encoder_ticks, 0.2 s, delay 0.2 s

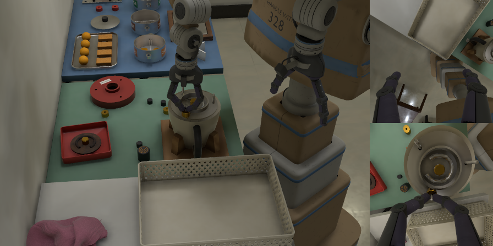R joints 108 9 -112 97 -69 14 46, 385 -118 183, 1 0 -100, -65 76 0, 3, tips 0 -11 144, 0 9 144. L joints 149 27 -119 114 -70 46 -98, 331 223 381, 0 0 -100, 0 -100 0, 126, tips 0 75 146, 0 -74 147. Torso joints 480. Base. Camera 1102 774 1103, -47 -59 -65, -78 63 0
3282,2152,778,3147,1259,2207,2573,3,0,-11,144,0,9,144,3740,2352,692,3340,1250,2567,928,126,0,75,146,0,-74,147,480,0,0,2048

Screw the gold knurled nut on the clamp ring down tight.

3266,2153,789,3135,1247,2202,3158,0,0,-8,143,0,5,143,3740,2352,692,3339,1250,2567,928,126,0,75,146,0,-74,147,480,0,0,2048
